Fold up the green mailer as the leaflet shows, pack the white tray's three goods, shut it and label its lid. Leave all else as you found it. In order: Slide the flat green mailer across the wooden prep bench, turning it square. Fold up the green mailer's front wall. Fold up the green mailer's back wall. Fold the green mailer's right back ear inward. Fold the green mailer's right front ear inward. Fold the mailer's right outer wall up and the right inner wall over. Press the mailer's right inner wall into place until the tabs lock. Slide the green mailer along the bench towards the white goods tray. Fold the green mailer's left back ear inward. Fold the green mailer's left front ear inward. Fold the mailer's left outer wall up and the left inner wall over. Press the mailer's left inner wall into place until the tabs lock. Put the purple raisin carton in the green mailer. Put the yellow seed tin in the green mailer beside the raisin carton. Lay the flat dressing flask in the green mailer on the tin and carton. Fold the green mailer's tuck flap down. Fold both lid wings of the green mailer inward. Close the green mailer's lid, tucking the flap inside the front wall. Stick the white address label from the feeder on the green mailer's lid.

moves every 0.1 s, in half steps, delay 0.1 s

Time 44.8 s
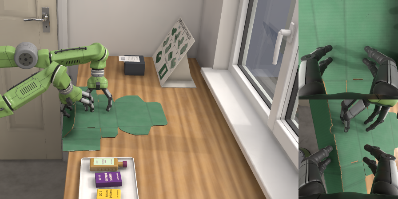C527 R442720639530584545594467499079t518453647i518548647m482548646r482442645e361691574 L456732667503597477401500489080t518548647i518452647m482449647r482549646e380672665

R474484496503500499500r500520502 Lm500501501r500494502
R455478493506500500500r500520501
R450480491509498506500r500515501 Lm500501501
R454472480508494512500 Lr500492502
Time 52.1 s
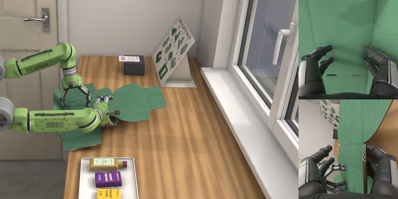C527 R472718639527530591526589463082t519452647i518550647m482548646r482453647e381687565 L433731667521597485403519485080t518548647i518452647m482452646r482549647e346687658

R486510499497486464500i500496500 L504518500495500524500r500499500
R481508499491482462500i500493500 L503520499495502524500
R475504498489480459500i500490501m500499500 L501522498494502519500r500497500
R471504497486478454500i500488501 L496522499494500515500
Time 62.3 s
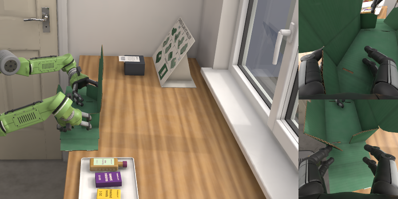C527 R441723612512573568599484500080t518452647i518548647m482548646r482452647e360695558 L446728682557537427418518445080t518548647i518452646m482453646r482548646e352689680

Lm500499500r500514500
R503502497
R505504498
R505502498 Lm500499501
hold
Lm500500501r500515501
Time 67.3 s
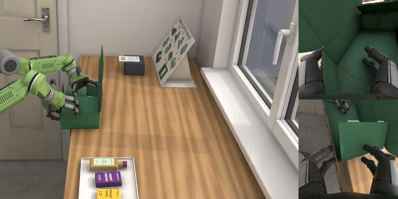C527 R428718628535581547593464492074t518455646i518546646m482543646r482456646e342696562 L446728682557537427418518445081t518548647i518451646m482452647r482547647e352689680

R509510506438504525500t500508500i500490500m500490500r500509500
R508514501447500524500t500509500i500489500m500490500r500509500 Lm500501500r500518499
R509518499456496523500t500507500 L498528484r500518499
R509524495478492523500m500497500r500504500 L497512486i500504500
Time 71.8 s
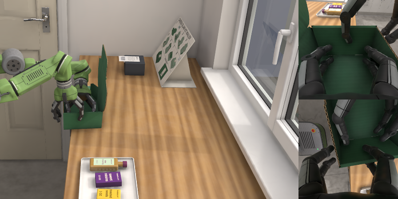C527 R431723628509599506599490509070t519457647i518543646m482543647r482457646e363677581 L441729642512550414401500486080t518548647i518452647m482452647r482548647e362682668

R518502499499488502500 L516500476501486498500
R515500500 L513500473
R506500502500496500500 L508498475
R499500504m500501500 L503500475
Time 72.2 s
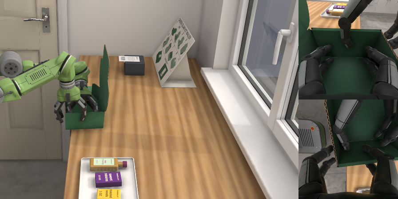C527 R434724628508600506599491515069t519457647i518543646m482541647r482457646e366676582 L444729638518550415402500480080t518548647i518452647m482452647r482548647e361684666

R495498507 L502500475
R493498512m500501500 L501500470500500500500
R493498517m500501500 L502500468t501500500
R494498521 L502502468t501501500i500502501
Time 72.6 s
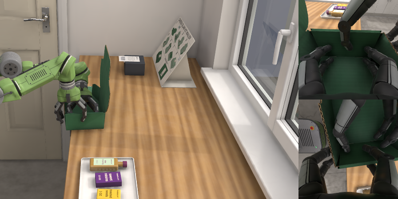C527 R434724627508600505599491513069t519457647i518543646m482543646r482457646e366676581 L444729636518550415402500479081t518547647i518451646m482452647r482548647e360685665

R493498523 L502502468
hold
R493496519 Li500503501
Lt502501500
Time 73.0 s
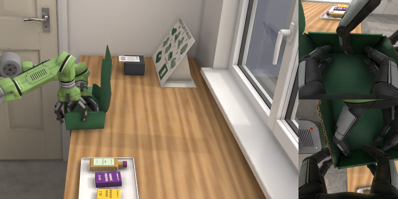C527 R434724628509600505599491511069t519457647i518543646m482543646r482457646e366676582 L444729634518549415402500479081t518547646i518450646m482452647r482548647e360685664

hold
R493496517 Lt502502501i500504502
R494496509 L500508483
R494496500 L500512485
R496498494m500499501 L497516486
R498496488 L496516488i500503501
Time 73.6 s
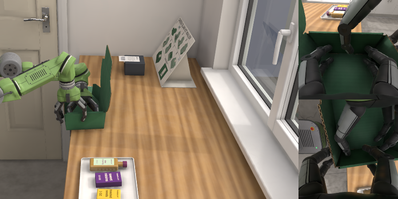C527 R434724628508600506599491512069t519457647i518543646m482544646r482457646e366676581 L445730634518549415402501479081t519549647i518452647m482452647r482548647e361685664

R501486487494494504500m500498501
R504474489489496506500 L497514492t500499500m500499500
R506462496491498505500m500499500 Li500501500
R506456496497498503500 Lt500498500
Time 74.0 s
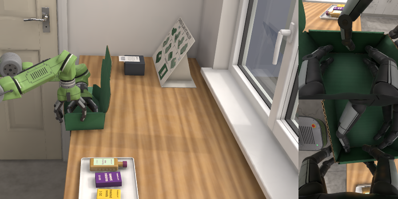C527 R434720625505600501599495516069t519457647i518543646m482543647r482457646e368671582 L445730633518549415402500480080t519550647i518454648m482453647r482549646e361685664

R516454487498494506500 Li500499499
R530458478498492510500 Lt499497500r500498500
R543474478 Lt499497500i500499499
R546490486
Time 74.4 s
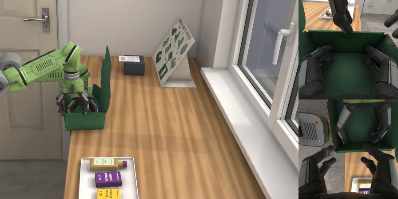C527 R437712623501600500598499519070t519457647i518543646m482542647r482457646e373664583 L445730633518549415402500480080t519550647i518454647m482452647r482548646e361685664

R529498492 Lt500497501i500499500r500498501
R510498497 Lt500497500i500499500m500498500
R501500498
hold
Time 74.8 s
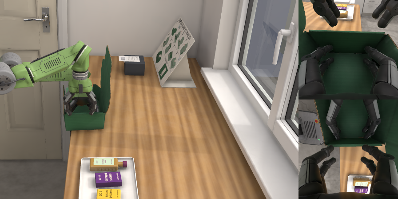C527 R444711621500600500598500520070t519457647i518543646m482542647r482457646e378661584 L445730633518549415402500480080t518548647i518453647m482453647r482549646e361685664

R501502498 Lt500498500r500498501
R513504501 L504514495
R521508502 L509514495502502501500i500499500m500498500
R517516500 L507514494t500499500r500496501
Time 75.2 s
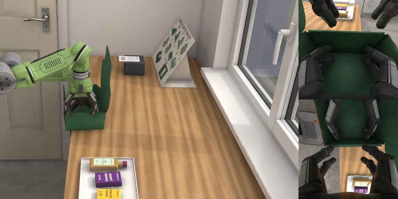C527 R445711622500600500598500520070t519457647i518543646m482542647r482457646e380661584 L445730633517550415402500480078t518547647i518453647m482454646r482551647e363685664

R507522499 L502514494t501500500m500495500
R501522498 Lt500501500m500495500r500493500
R497524497i500501501 Li500499500m500494500
R499530497i500502501 Lt500502500m500494500r500492500
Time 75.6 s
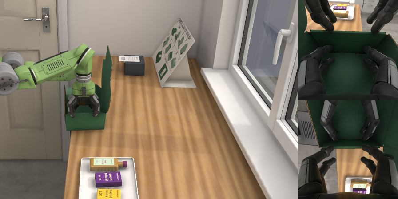C527 R447713622500600500598500520069t518457646i518542646m482542647r482457646e381662584 L446730633517550415402500481078t518546647i518452647m482454646r482551647e363685664

R499536497
hold
Lt501503500i500501500m500495500r500492500
Rt500501501i500503502 Lm500495500
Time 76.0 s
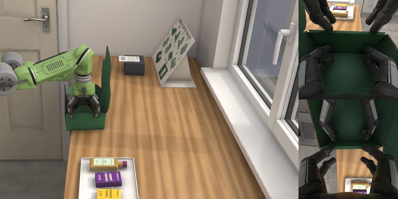C527 R447714622500600502598499520069t518456646i518542646m482542647r482457646e381663584 L446730633517550415402500481079t518546647i518451646m482453646r482550646e364685664

Lm500494501
Rt500502501
Lt500503500r500492500
Ri500504502
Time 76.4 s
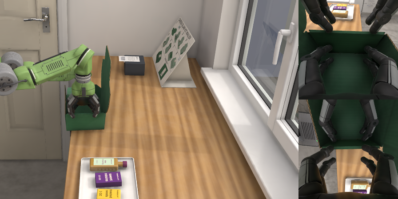C527 R447714622501600502598499519069t518456646i518542646m482542647r482457646e381663584 L446730633517550415402500480080t519548646i518452646m482452647r482549646e363685664

R499526497 L503510499r500492500
R499514497t500502501i500504502 L501506503r500492501
R500496496t500502501 L499500513r500493501
R499478497t500502501i500505501 L497494523t500499500
R496478499t500499500 L495492517t500498500r500498500
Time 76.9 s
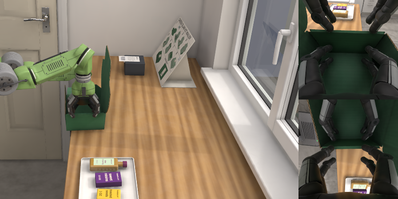C527 R447713622500600501598500520069t518458647i518543647m482542647r482457646e380662584 L446730634517550415402500481082t519550646i518452646m482450647r482544647e363685665

R494484500i500499499 Lm500500499r500503500
Ri500497499e504522501 Lm500504499r500506499e498524499
hold
Lm500503500r500504500
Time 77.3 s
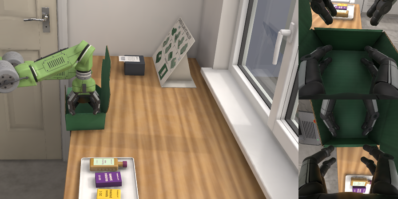C527 R447710622500600500598500520071t518457647i518544647m482542647r482457646e380661585 L446729637517550415402500481080t519548646i518452646m482449647r482544647e362686666

hold
Re503510499
R497500497 Lm500501500
L496498499
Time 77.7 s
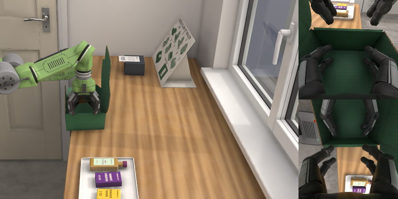C527 R447710622500600500598500519070t518457647i518543647m482542647r482457646e381662585 L446729636517550415402500481080t519548646i518452646m482451646r482548647e362687665

hold
hold
hold
R492486488517500490500t500495499i500505499m500506499r500495500 L499500491
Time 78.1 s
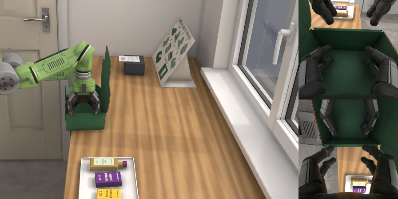C527 R447711622500600500598500520070t518457647i518543647m482542647r482457646e381662585 L445729637517550415402500481080t519548646i518452646m482452646r482548647e362687665

R485472479535498482500i500505499 L500498483
R481468471542500487500t500496500i500504500 L497496469501502498500
R487470473541500499500m500502500 L496498455
R494474478542500515500 L496500447500504500500
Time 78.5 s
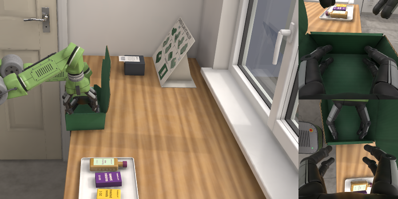C527 R445704618509596527597486518080t518452647i518548646m482548646r482453646e372670573 L445729630516550415402501482080t519548646i518452646m482452646r482548647e362688663

R502476479542500523500 L496502440
R504478478542502525500 L494502435500506500500
R500478474539502522500 L492500434500506500500
R495484459525502514500 L492496434500506500500
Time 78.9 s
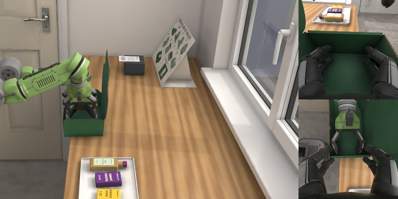C527 R445700615495585552599497514080t518452647i518548647m482548647r482453646e375667566 L445729619513550415401500485080t519548646i518452646m482452646r482548647e361689659

R492492445510504506500 L490496438498504499500
R492498449 L492498449498504499500
R493500463500502500500 L494498467
R497500481 L496490500
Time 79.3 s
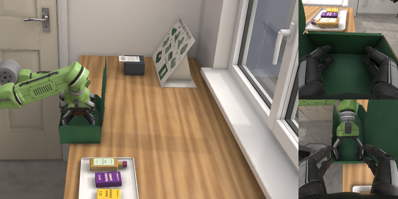C527 R444698605493581559599500512080t518452647i518548647m482548647r482453646e374666559 L443729607510550414401500489080t519548646i518452646m482452646r482548647e360689654

L494478532503500499500
R498500499e506514500 L492450564513500501500
L488424584523500503500
L486416594527500502500
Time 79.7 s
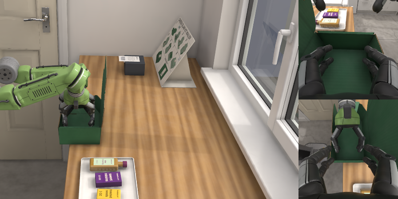C527 R444698603493581559599500512080t518452647i518548647m482548647r482453646e374668558 L442719618510557419401501488080t519548646i518452646m482452646r482548647e359684657

L485422595528498500500
L485436602527496498500
L484452610524492494500
L483470618519488490500
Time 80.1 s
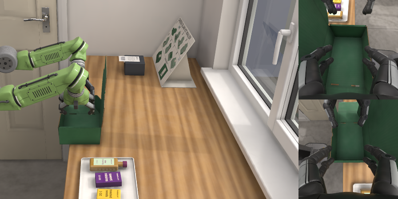C527 R444698603493581559599500512080t518452647i518548647m482548647r482453646e374668558 L440707638514570430401504485080t519548646i518452646m482452646r482548647e358676661

L481482622517486485500
L481488624516484483500
L481490617515484484500
L488496573510490491500
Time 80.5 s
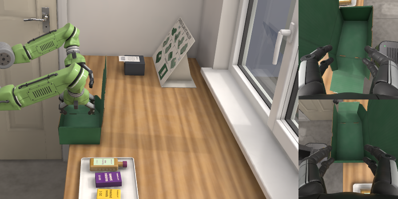C527 R444698604493581559599500512080t518452647i518548647m482548647r482453646e374668558 L436703664529575441405518475080t519548646i518452646m482452646r482548647e352675667

L495498524
hold
L499498497
hold
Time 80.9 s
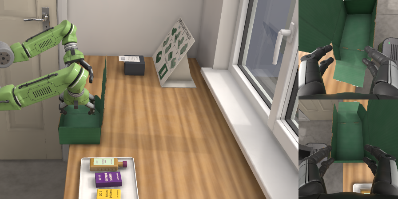C527 R444698604493581559599500512080t518452647i518548647m482548647r482453646e374668558 L436703671533576444406521473080t519548646i518452646m482452646r482548647e350675669

hold
R496496500
R494496500
hold
R496498499
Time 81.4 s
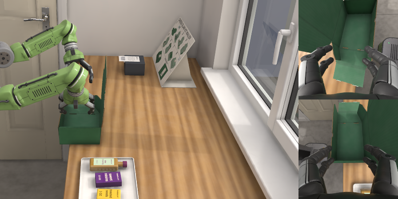C527 R443698604493581558599500512080t518452647i518548647m482548647r482453646e374668558 L436703671533576444406521473080t519548646i518452646m482452646r482548647e350675669

hold
hold
B499502502
B493510509
B483522520
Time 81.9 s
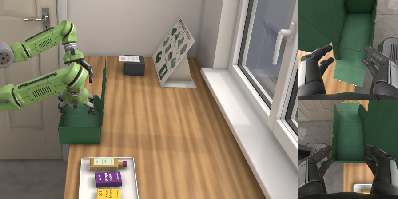C527 R443698605493581559599500512080t518452647i518548647m482548647r482453646e374668558 L435703672533576444406521473080t519548646i518452646m482452646r482548647e350675670

B475533530
B472538535
B473536533
B479527525
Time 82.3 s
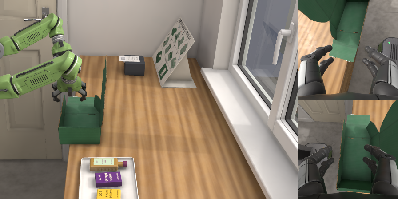C527 R429697632488581557598500521080t518452647i518548647m482548647r482453646e366668576 L415703698538576447409521464080t519548646i518452646m482452646r482548647e333675685

R507504488 B489514513
hold
hold
hold
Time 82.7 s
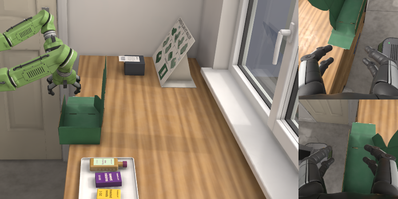C527 R424698641486581557597500524080t518452647i518548647m482548647r482453646e361668586 L408703706540576449410521461080t519548646i518452646m482452646r482548647e323675694

hold
hold
hold
hold
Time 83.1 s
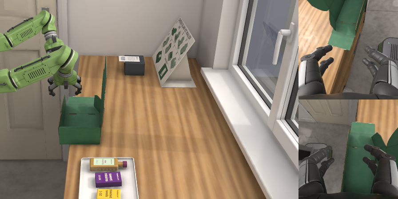C527 R424698641486581557597500524080t518452647i518548647m482548647r482453646e361668586 L408703706540576449410521461080t519548646i518452646m482452646r482548647e323675693

hold
hold
hold
hold
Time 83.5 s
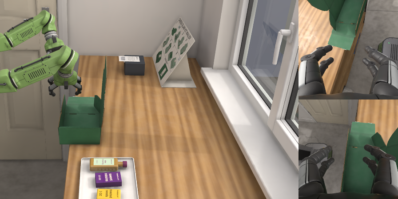C527 R425698641486581557597500524080t518452647i518548647m482548647r482453646e361668586 L409703706539576449410521461080t519548646i518452646m482452646r482548647e323675694

hold
hold
hold
R532524468506506500500 L538508476497506501500
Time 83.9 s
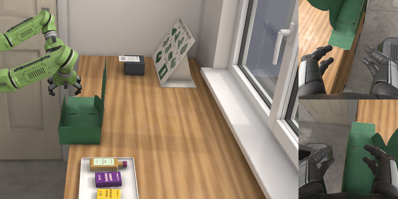C527 R424698641486581557597500524080t518452647i518548647m482548647r482453646e361668586 L408703706540576449410521461080t519548646i518452646m482452646r482548647e323675694

R564550437510514502500 L575518453497512503500
R577562425512516503500 L594522443497514503500
R573564430510516502500 L595522441497512503500
R554568451508512501500 L590522443495512502500
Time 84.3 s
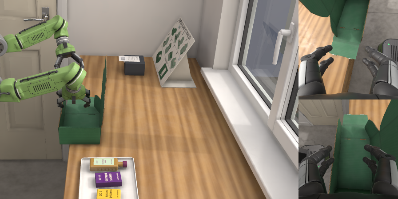C527 R438708629489576564599501516080t518452647i518548647m482548647r482452646e367672581 L424707697533576443406517469080t519548646i518452646m482452646r482548647e335674695

R531572476505508498500 L586524446496512500500
R512580498503506497500 L578536456492506499500
R500582511 L565554466489502500500
R496562511 L545566468487498499500
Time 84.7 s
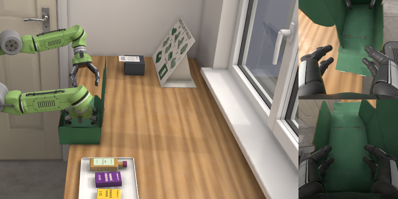C527 R444725625492574567599501511080t518452647i518548647m482548647r482452646e372678578 L442715686526573437404513475080t519548646i518452646m482452646r482548647e352670696

R497538503 L528564464488494497500
R498520499 L506548448493494497500
R494524498 L489528437
Rr500501501 L481514451
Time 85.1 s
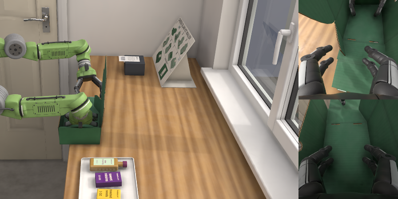C527 R444730627493574567599499510080t518452647i518548647m482547646r482451646e372682578 L446726675528568432405512473080t519548646i518452646m482452646r482548647e356676692

L478504474504498501500
Rm500502501r500501502 L471496475518492514500
R494524498 L467490465537486526500
Rr500502502 L469486453546484531500
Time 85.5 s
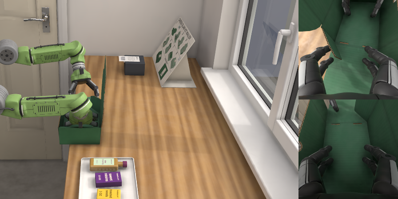C527 R445730627493574567599500510080t518452647i518548647m482546646r482451646e372682578 L441726670526576441405509469081t519548646i518451646m482452646r482548647e351679688

L479488444544484530500
Rm500503500r500502502 L492494445529490520500
Rm500503500 L501498449
Rm500504500r500503502 L511502451i500503500r500501499
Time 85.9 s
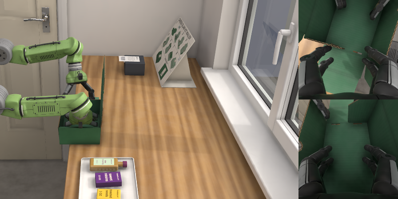C527 R445730627493574567599500511080t518452647i518548647m482546647r482451646e372682578 L437725660517592464408502461082t519548646i518450646m482452646r482546647e350674676

L520502454r500503499
Rm500505500 L524502462i500503501
Rm500505500 L523500475r500501500
Rr500503501 L516500487
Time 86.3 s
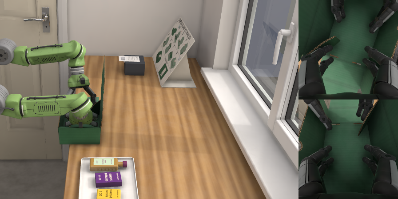C527 R444730627493574567599500511080t518452647i518548647m482547647r482452647e372681578 L441725651516592464408501462079t519548646i518454647m482452646r482548646e353673672

Rm500505500
Li500499500
Li500498500
Rm500505500r500503501
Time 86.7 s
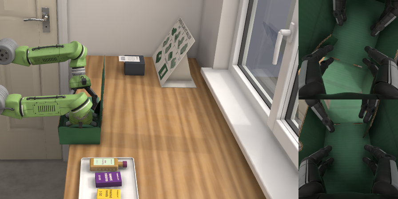C527 R444730627493574567599500511080t518452647i518548647m482547646r482452647e372681578 L442725650516592464408501462078t519548646i518454647m482452646r482548646e355672671

Li500497499
Rm500506500 L502502501i500497499
L504502501i500496499
L504502501
hold
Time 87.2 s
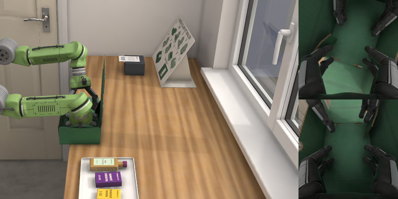C527 R444730627493574567599500511080t518452647i518548647m482547646r482452647e372681578 L442725650516592464408501462079t519548646i518453647m482452646r482548646e355672671

Li500497500
Li500497500
L504502500
L508502497i500497500
L503496499
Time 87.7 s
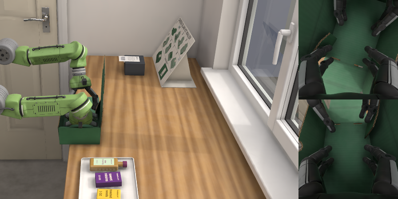C527 R444730627493574567599500511080t518452647i518548647m482548646r482452647e372681578 L442725650516592464408502462080t519548646i518452647m482452646r482548646e356672672

L483482515
Rm500507501 L464462531
Rr500504501 L455436542
L454428550495504496500
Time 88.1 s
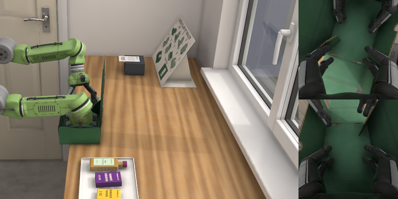C527 R444730627493574567599500511080t518452647i518548647m482547646r482451646e372681578 L439721654517592464408502461082t519548646i518450647m482452646r482548646e352671673

L458446567480512486500i500501500
L464464580467520476500i500502500
Rm500507500 L466472585464524471500
L467494571469522475500
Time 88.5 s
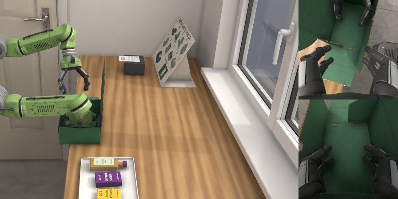C527 R444730626493574567599500510080t518452647i518548647m482548647r482452646e372682578 L430708667524584451406508468082t519548646i518450647m482452646r482548647e342671681

L471550536482512486500
R496526499m500508499 L480592507
L498592499
L523566501
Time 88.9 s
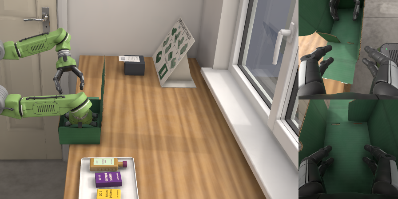C527 R444730627493574567599500510080t518452647i518548647m482547647r482452646e372682578 L424716676528573437404516476081t519548646i518451647m482452646r482548647e335678687

L551540501
L567518494504500501500
L568504482515504506500
Rm500506500 L558496467527508509500
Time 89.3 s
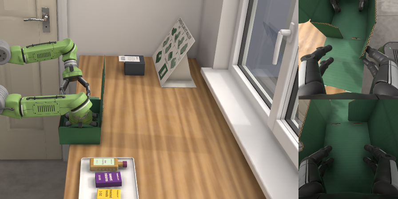C527 R444730627493574567599500510080t518452647i518548647m482549646r482452646e372681578 L434727675526574438404514477082t519550646i518451647m482452646r482548647e348678689

L548492455532510511500t500498500
L536494448534510512500t500497500
L525496443534510512500
L512498442528508511500
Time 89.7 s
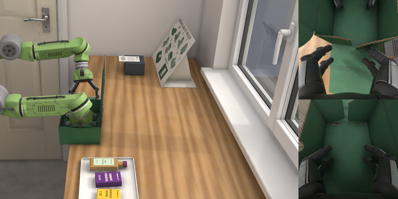C527 R444730627493574567599500510080t518452647i518548647m482548646r482452646e372682578 L443726668515587453401510487082t518549646i518451647m482452646r482548647e358670683

L502498447515504506500
L493500454
Rr500504502 L488500461
Rm500504501 L485502468t500500501
